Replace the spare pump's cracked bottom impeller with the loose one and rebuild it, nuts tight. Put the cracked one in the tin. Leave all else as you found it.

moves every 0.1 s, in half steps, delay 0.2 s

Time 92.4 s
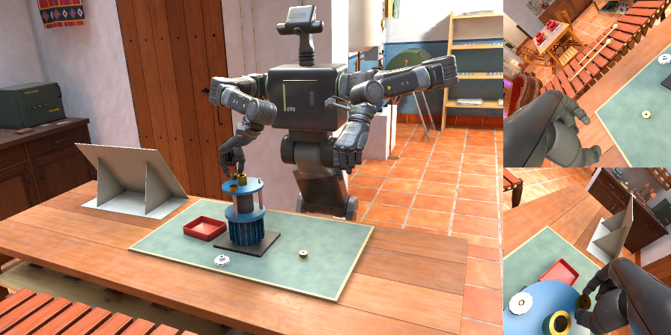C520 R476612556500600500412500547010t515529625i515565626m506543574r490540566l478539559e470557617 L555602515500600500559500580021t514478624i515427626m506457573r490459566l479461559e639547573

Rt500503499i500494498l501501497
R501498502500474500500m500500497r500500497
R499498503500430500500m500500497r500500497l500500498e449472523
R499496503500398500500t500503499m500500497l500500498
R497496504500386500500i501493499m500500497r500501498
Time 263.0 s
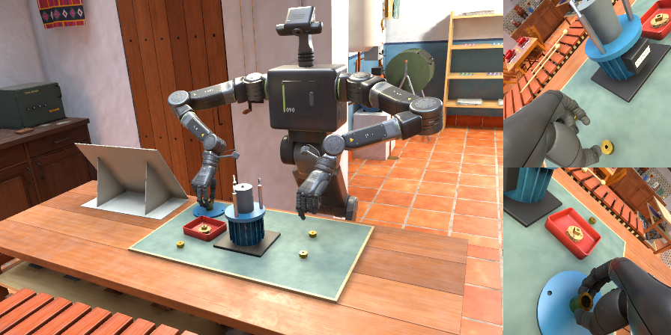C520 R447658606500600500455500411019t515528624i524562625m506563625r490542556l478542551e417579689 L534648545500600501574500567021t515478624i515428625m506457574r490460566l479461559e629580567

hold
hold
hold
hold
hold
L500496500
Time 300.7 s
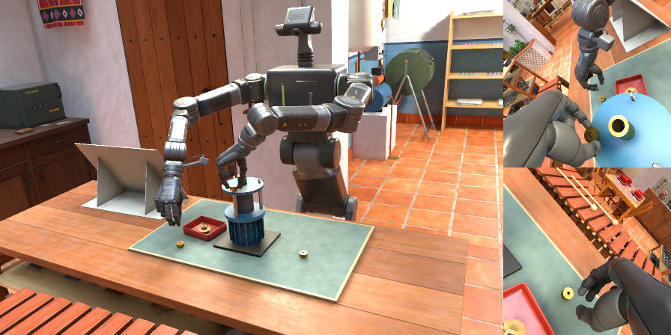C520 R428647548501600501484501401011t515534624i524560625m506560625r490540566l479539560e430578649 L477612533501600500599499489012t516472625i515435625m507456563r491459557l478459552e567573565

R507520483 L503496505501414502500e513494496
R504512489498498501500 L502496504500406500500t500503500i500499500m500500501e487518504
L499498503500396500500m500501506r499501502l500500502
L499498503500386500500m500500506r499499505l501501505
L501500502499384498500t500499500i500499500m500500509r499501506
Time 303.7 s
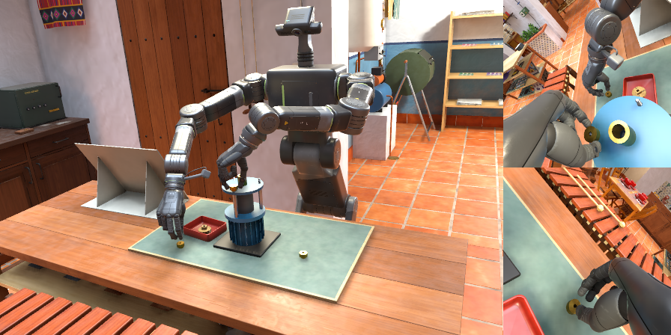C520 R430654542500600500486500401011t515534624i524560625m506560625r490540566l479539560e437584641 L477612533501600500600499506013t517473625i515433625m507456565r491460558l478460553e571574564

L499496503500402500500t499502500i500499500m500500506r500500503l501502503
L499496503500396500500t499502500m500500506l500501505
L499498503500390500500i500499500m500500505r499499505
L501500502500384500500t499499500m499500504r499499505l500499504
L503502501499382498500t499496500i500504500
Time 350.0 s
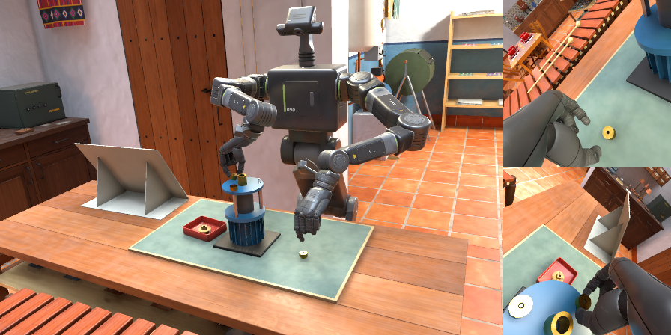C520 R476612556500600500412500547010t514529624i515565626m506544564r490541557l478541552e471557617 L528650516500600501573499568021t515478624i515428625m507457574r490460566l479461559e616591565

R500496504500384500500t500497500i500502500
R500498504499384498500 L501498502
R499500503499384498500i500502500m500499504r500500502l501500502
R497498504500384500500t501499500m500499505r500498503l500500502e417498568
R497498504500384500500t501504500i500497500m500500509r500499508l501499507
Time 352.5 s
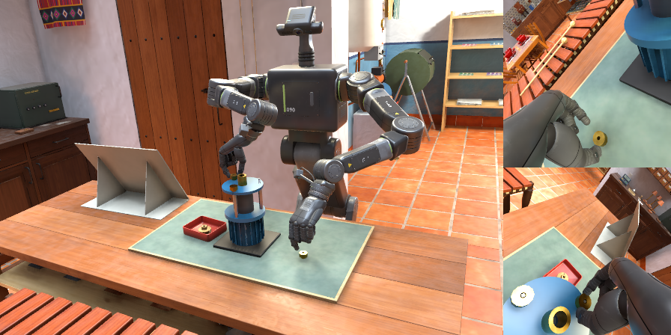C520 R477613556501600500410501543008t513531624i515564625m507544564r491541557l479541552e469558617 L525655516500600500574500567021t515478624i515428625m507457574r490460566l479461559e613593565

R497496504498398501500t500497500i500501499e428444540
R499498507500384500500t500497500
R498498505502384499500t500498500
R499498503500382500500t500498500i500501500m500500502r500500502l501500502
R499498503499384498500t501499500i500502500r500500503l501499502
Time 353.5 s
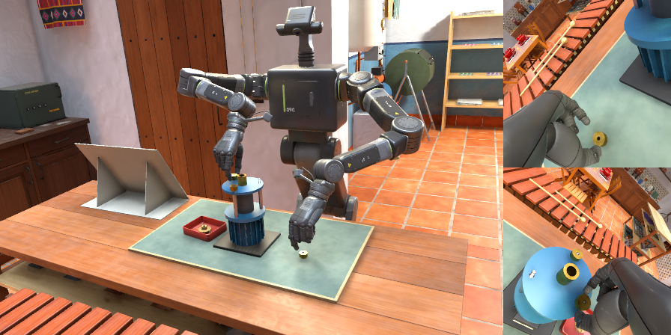C520 R476613556500600501458501409015t514526624i515568625m507544569r491539562l479539557e438550640 L525654516500600500574500567021t515478624i515428625m507457574r490460566l479461559e613593565

Rt500504499i500496499
R500498500t500508498i501492498m500500498r500500498l500500498
Rt501513496i502489496m500500497r500500497
Rl501500497
Rt500514496i501489497m500500497r500500497
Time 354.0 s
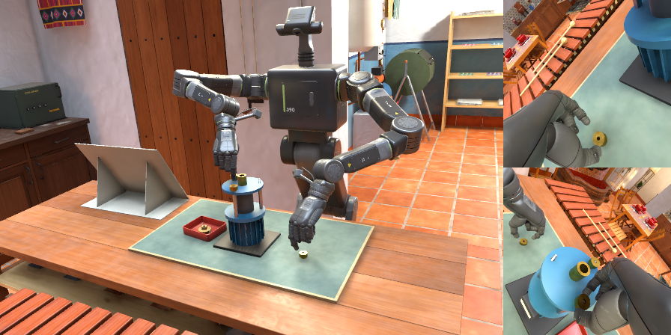C520 R476613556500600500500500400010t515529625i515564626m507544573r490541565l479539559e433551646 L525655516500600500574500567021t515478624i515428625m507457574r490460566l479461559e613593565

Ri501489497m500500497r500500497l501501497
Rm500500497 L500496500
Rt501513497m500500497r500500497l500500498
Rt501511497i501491497m500500497l500500498
Rt502512497i502490497m500500497r500501497l500500498
Rt502514496i502489497m500500497l500501498
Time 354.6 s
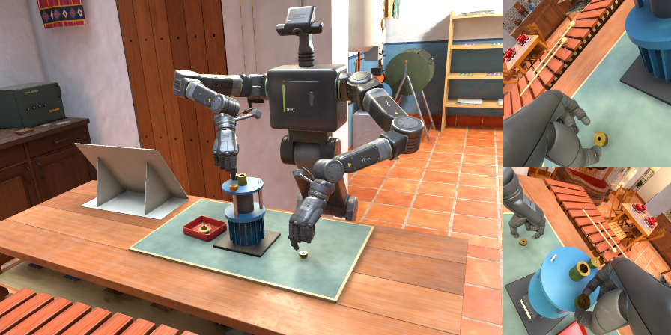C520 R476613556500600500499500400010t515529625i515564625m507544567r490540559l479540555e433551646 L525654516500600500574500567021t515478624i515428625m507457574r490460566l479461559e613593565

Rt501509498i501494499m500500497l500501498
R501498502500526500500m500501498r500501499e505512491 L501504502
R501498502500566500500t501511497i501492498l500501499 L501512502
R501498502500596500500t501513497i501490497r500501499 L501522502
R501498502500612500500t501514496i501488496r499501499 L501528502
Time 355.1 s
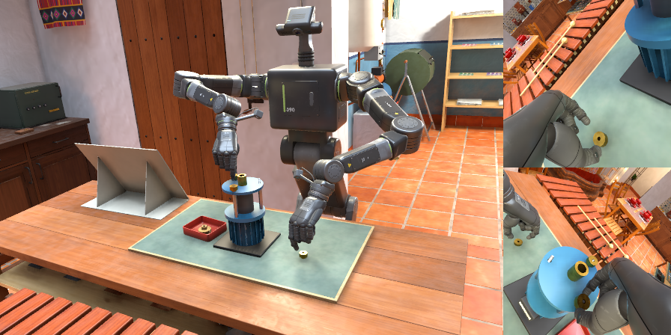C520 R476613556500600500487500401010t515529625i515564626m507545563r490542557l478541552e433552645 L525655516500600500574500567021t515478624i515428625m507457574r490460566l479461559e613593565

R500498500500618500500e574492432 L501530502
R501498502501618502500t503513497i502489497 L499524503
R499498503501620502500 L499514503t500495500i500505500
R499498503501618502500t505514496e592514439 L499504503t500489500i500511500
R499498503503620501500 Lt500496499i500503499
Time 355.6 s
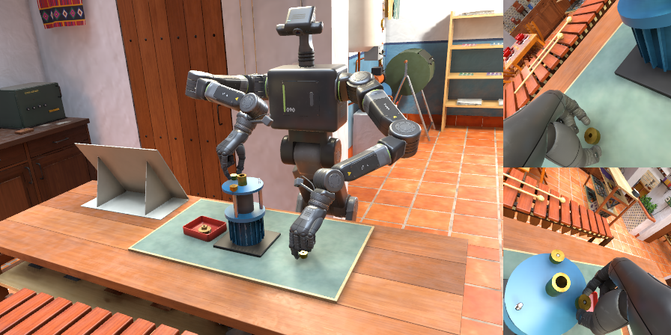C520 R476613556501600500415501447010t512529624i515563625m507545563r490543556l478542551e448551630 L525662516500600500574500567021t515478624i515428625m507457574r490460566l479461559e612596566

R500498504503620501500e599526451 Lt500499500i500501500
R500498504501598502500t502507499i500494499 L499498503t500499500i500503500
R500496504501554502500t500500501i500499500 Lt501494499i501508499m500500499r500500499l500500499
R500498504500496500500t499498500i500500499 Lt501489497i501512497m500500497r500500497l500500497
R498498505500438500500t500497500i501500499e454476520 Lt501488497i502512497l501500497
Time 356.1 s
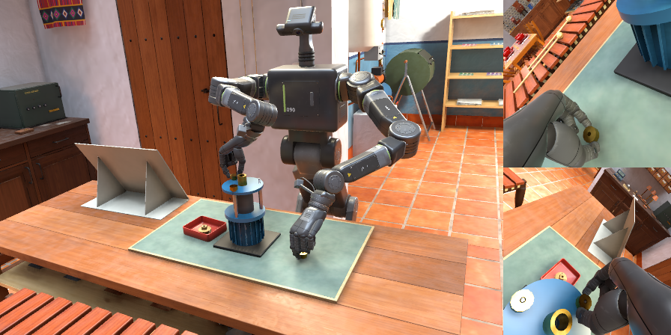C520 R476613555500600500411500546009t513530624i515565626m507545563r489543556l478542551e469557617 L525663516500600500574500567011t515472624i515435626m507456574r490460566l479461559e612596566

R498498505500398500500t500497499i501501499 L499490503i502511497m500500497r500500497
R498498505500384500500t500497500i500502500 L499476503m500500497r500500497l501499498
R500498504499382498500t500497500e413472554 L501456502m500500497l500500498
R499496503499384498500m500499504r500500503l501498502 L504434503m500500497r500500497l500500498
R499498503500384500500t501498500m500499506r500499504l500499503e416486566 L512418501500498500500m500500497r500500497l500500498
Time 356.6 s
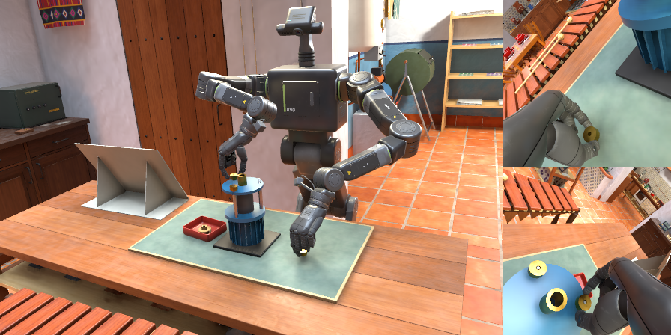C520 R476613556500600500402500481014t513526624i516567625m507545563r489543556l478542551e458552623 L525660516500600500574500567009t515470624i516437625m507456569r490460562l479460556e612596566

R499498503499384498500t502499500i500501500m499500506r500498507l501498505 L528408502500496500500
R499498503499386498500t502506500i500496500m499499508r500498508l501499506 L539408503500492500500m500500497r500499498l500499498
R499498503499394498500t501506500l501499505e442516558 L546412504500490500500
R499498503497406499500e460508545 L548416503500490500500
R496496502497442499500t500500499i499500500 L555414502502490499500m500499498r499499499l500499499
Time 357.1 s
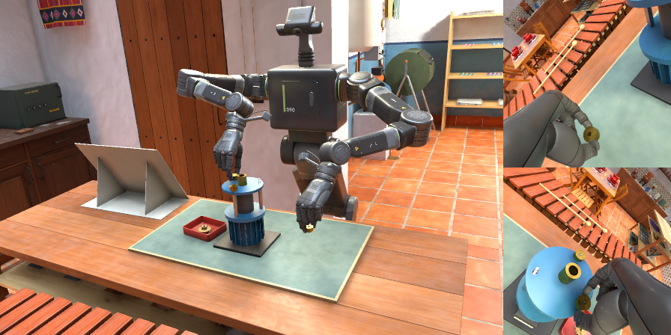C520 R477613556500600501465501406013t515527624i516567625m506543572r490540564l479539558e438550640 L531639516500600500571500570009t515470624i516437625m507456565r490460558l479460553e619588565

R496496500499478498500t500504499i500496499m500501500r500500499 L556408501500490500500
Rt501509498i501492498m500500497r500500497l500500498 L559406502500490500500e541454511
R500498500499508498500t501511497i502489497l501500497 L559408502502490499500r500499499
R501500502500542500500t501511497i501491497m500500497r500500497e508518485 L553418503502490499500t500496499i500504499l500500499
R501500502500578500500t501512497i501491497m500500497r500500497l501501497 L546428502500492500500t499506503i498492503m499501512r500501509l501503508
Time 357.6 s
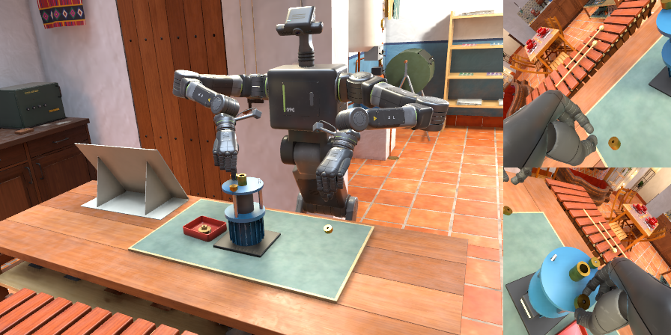C520 R476613556500600500500500400009t515529624i516564625m506543572r490540565l478539558e433551646 L545617515500600499565501576000t516461622i517446623m507455563r490459557l478458552e631577568

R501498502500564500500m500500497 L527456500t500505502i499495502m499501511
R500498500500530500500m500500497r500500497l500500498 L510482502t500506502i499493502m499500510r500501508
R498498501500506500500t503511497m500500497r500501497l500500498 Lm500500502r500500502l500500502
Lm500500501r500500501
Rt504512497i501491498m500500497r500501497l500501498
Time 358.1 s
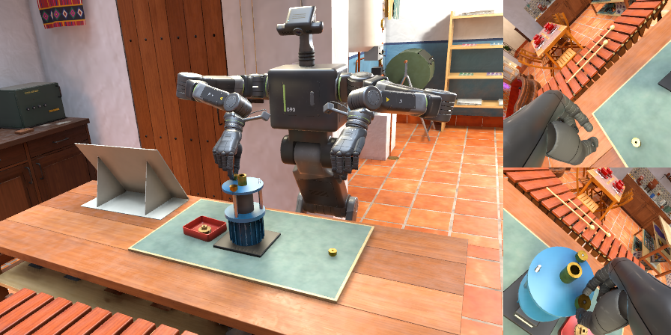C520 R477613556500600500462500408009t513529624i516563625m506543568r490540560l479540555e437553641 L553605515499600500561500579003t515466624i516441625m506456574r490460566l479461559e637572570

hold
R499498503500512500500 Lt499504500i499496500
R499498503500544500500m500501498r500501499l500501499 Lt499510500i499490500
R501498502500576500500 Lt500510500i500489500
R501498502500592500500e562494445 Li500492500
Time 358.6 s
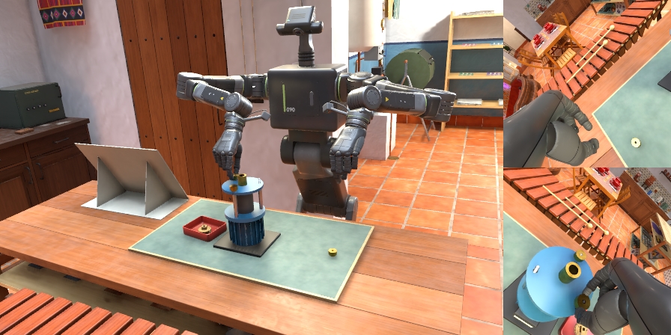C520 R476613556500600500456500410008t515530624i516564625m506543565r490541557l478541552e437553640 L553605515500600500561500579007t515469624i515438625m506456574r490460566l479461559e637572570

R501498502500598500500m500501499r500501499l500500499
R501498502500598500500
R501498502501596502500e574512450 L497500504t500501500
R499498503501596502500 L496514504
R499500503501596502500e580510458 L493534504500496500500
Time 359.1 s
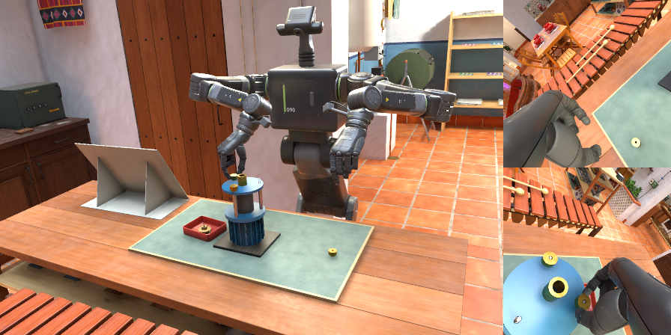C520 R477613556501600500405501470009t515530624i515564625m506545563r490542556l478542551e451553628 L553605515500600500561500579020t515478624i515428625m506456574r490460566l479461559e637572570

R499500503500596500500 L491560504500494500500
R499498503500584500500t502507498i501494498 L487582506500492500500
R499498503500552500500t500502500i500498500 L485598505500490500500
R499498503500506500500t500499500i500501500 L482606504500488500500
R498498501498448501500t500498500e466470517 L485608505500488500500
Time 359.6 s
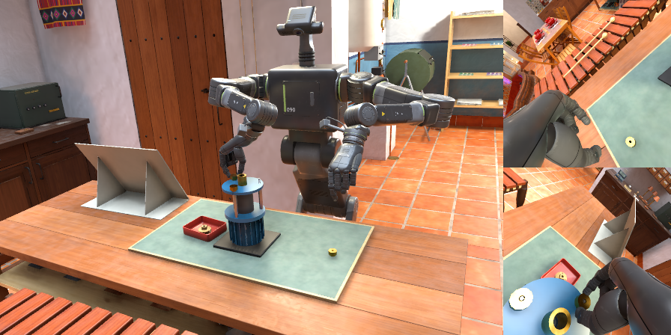C520 R477613556500600500411500546009t515530624i515565625m506545562r490542556l478541551e469557617 L551620516500600500557500582021t515478624i515428625m506456574r490460566l479461559e637576570

R497498504500406500500t500497500i500501500e436448534 L485606505499488498500
R498498505500386500500t500497500i500502500 L486600507499490498500
R498498505500382500500t500497500 L487586506498492501500
R500498504500382500500 L493564504498494501500
R499496503500382500500m500499502r500499502l500499501 L495540503498496501500e488514499
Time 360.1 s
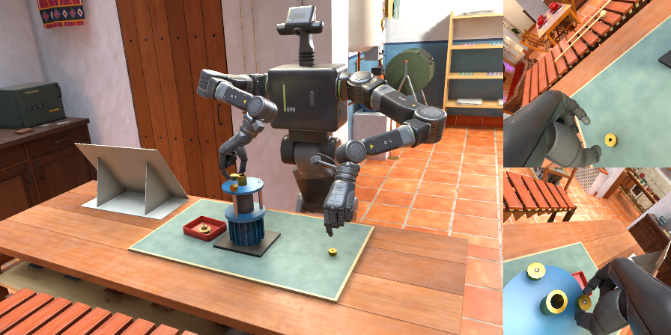C520 R476613556500600500401500485014t514527624i515567626m506545562r490542556l478541551e460551623 L547647516500600501549499587021t515478624i515428625m506456574r490460566l479461559e632587570

R499498503499382498500m500499505r500497503 L496516502
R499498503499386498500t501504500i500496500m500499511r500498510l501498509
R499498503499392498500i500494500m500499510e440516559
R499498503499400498500t501504500e460506545
R498496501499434498500t500503501i500497500
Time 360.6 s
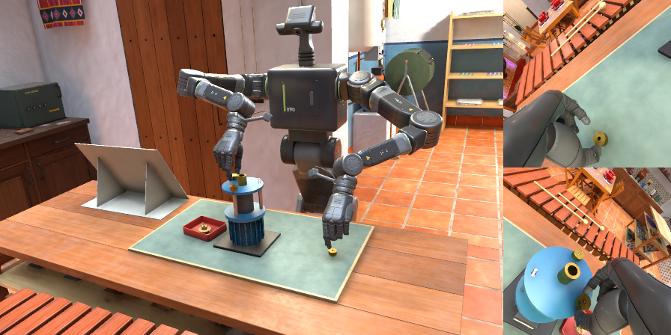C520 R477613556500600501453500412014t514526624i515568626m506544568r490540560l478540553e439550639 L546654516500600500547500588021t515478624i515428625m506456574r490460566l479461559e629591570

R498496501499470498500t500499500
Rt500504499i501493498m500500499r500500499l500500499
R498498501499502498500t500508497i502489497m500500497r500500497l501500497
R499498503500534500500t500512497i502487496e505518488
R499498503500576500500m500500497r500500497
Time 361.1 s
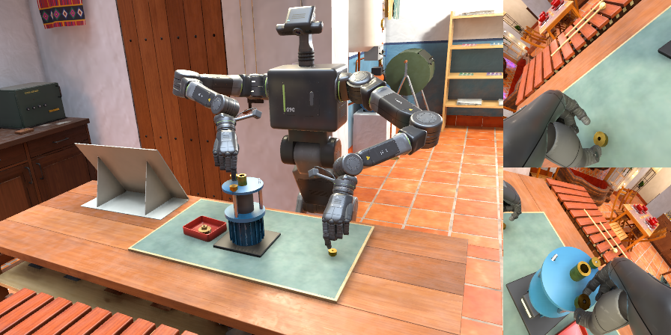C520 R477613556500600501500501400010t516528625i515565626m506543574r490540566l478539560e433551646 L546654516500600500547500588021t515478624i515428625m506456574r490460566l479461559e629591570

R501498502500604500500m500500497r500500497l501500498
R501496502500614500500t502511497m500500497l501500498
R499496503500618500500m500500497r500500497l500500498
R499498503501618502500t503511497m500500497r500500497l500500498e584500432
R499498503501618502500e592500434
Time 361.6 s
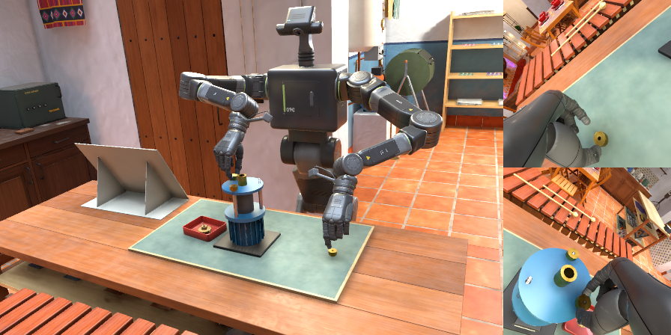C520 R477613556501600500432501426008t513530624i515563625m507543569r490540561l479539555e440553637 L547654516500600500547500588021t515478624i515428625m506456574r490460566l479461559e629591570

R499496503501618502500t504511497m500500497r500501497l500501498
R501496502501618502500
R499498503501616502500m500500498
R500496504501590502500t502505499i501495499r499500500e576520469
R502496504500546500500t500499500i500499500m500500501r500499501l500499501
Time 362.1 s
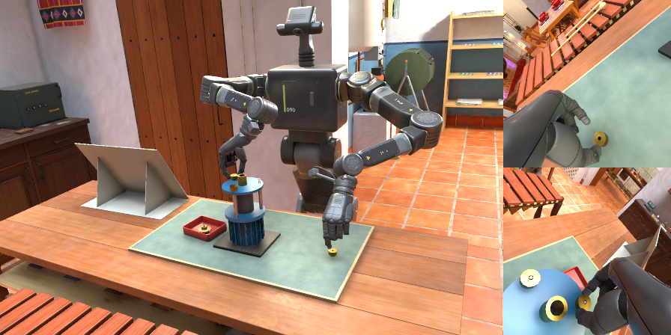C520 R476613556500600500402500520008t514530624i515563625m507544565r490541557l479540552e461556621 L547654516500600500547500588021t515478624i515428625m506456574r490460566l479461559e629591570

R501496502500484500500i500501500m500500502
R499498503500428500500t500498500i500501499e453460523
R498496505500394500500t500497500i500501499
R498498505500384500500t500496500i500501499
R500500504501382497500t500496500i500502500
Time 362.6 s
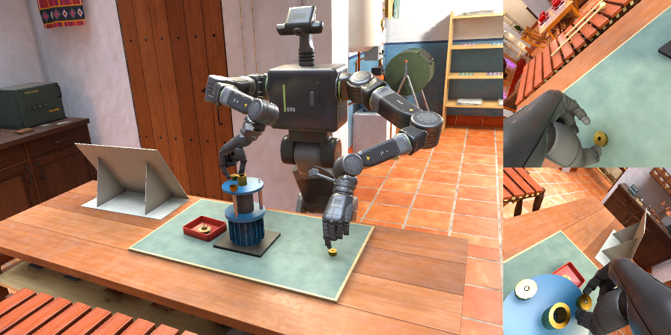C520 R476613555500600500402500518011t514528624i515566626m507544566r490540558l478539553e466555619 L546654516500600500547500588021t515478624i515428625m506456574r490460566l479461559e629591570

R499498503499384498500t500498500i500502500m500500502r500500502l501500502
R499496503499384498500t501499500m500501504r500500503l500500503e416494566
R499496503500384500500m499500508r500500507l500500506
R499498503500388500500t501505500i500496500
R499498503499394498500t501504500i500496500e445512556
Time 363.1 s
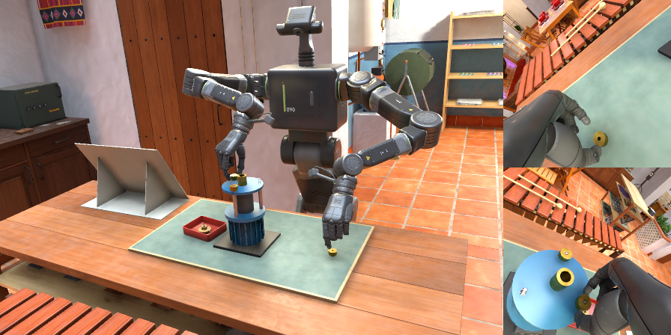C520 R477613556500600500427501432016t514524624i515568625m507544568r491540560l479539555e445550633 L546654516500600500547500588021t515478624i515428625m506456574r490460566l479461559e629591570

R496498502499410498500t501504500m500500501e464504540
R496496500496450497500t500503500i499501500
R498496501t500501500i500498500
R501498502499498498500t500505499i500494499m500500498r500501499l501500499
Rt501509497i502490497m500500497r500500497l501500497
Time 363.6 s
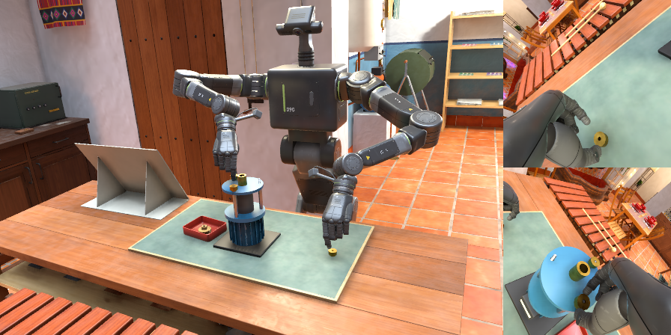C520 R476613556500600500500500400011t515528624i515566625m506543574r490540566l478539560e433551645 L546654516500600500547500588021t515478624i515428625m506456574r490460566l479461559e629591570

Rt501507498i501493498m500500497
R498498501500502500500t501507498m500500497r500500497
R499498503500530500500t501508499i500494499m500500497r500500497l500500498e507512488 L499504503
R499498503500570500500m500500497l500500498 L501512502
R501498502500600500500m500500497r500500497l500500498 L501522502
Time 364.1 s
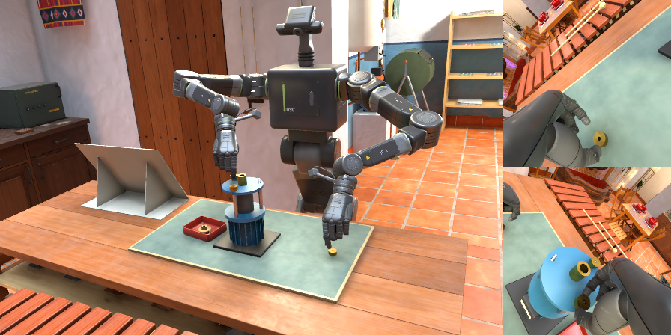C520 R476613556500600500498500400010t515529624i516563625m506543570r491540562l479539557e433551646 L546654516500600500547500588021t515478624i515428625m506456574r490460566l479461559e629591570

R501498502500614500500t501509498i501492498m500500497r499500497l500501498 L501528502
R501498502500618500500t501510497i501490497m500500497l501501498e576492432 L499528503
R499498503501618502500t502511497m500500497r500501498l500501498 L501522502
R499498503501618502500l500501498 L499512503t500494500i500505500
R499498503501618502500m500501498r500501499e592518439 L499504503t500489500i500510500
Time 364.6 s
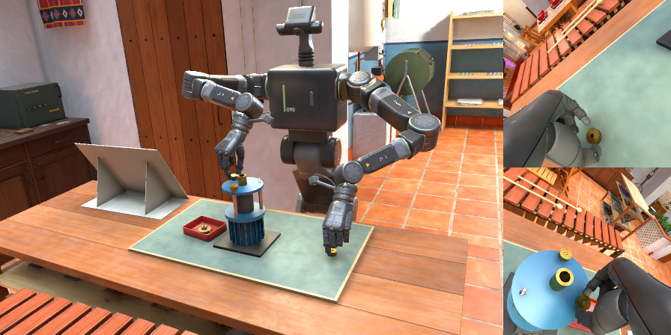C520 R477613556501600500427501432009t514529624i515564625m506543566r490540559l479540554e444552634 L547660516500600500547500588021t515478624i515428625m506456574r490460566l479461559e628593570

R499498503501618502500e596518446 Lt500497500i500502500
R499498503502618499500t503511497m500501499r499501499l500501499 Lt501493498i501506498m500500498r500500498l500499499
R500498504502594499500t502506499i501495499r500501500e581520465 Lt501491497i501509497m500500497r500500497l501500497
R500498504500548500500t501500500i500499500m500499501r500500501l500500501 Lt501489497i501511497m500500497l501499497
R500498504500492500500t501499500i500501500r501499501l500499501 Lm500500497r500500497
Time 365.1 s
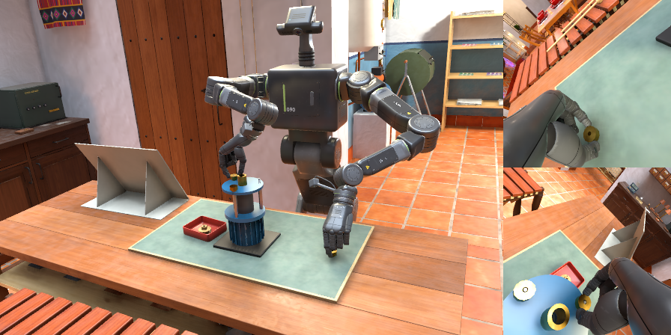C520 R476613556501600500407501537009t513530624i515564625m506545563r490541557l478542551e466556619 L547662516500600500547500588011t515471624i516434625m506456573r490460565l478461559e628594571

R500498504500434500500t501498500r500499500 Li501509498m500500497r500500497l501500498
R499498503500396500500t501497500i500501500 L499496503t500493499i500505499m500500497l500500498
R497496504500384500500t500497500i500502500e416468546 Lt500496500i500503500m500500497r500500497l500500498
R497498504500382500500 Lm500500497l500499498
R499498503499384498500t501498500m500500504r500500502l500500502e416480559 Lt500497499r500499498
